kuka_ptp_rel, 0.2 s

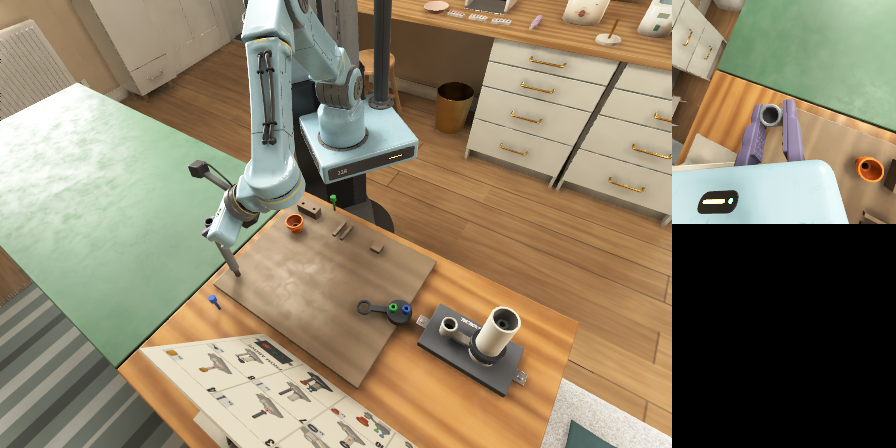R joints 41 36 18 94 -94 86 -80, 473 -399 190, -32 -72 -61, -91 41 -1, 19. Torso joints 476. Camera 978 -269 701, -62 14 -77, 31 95 -8

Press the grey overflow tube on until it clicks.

PTP_REL {A1 -2.42, A2 -1.40, A3 -0.19, A4 -1.74, A5 0.91, A6 2.49, A7 -3.32}
GRIP(0.0)
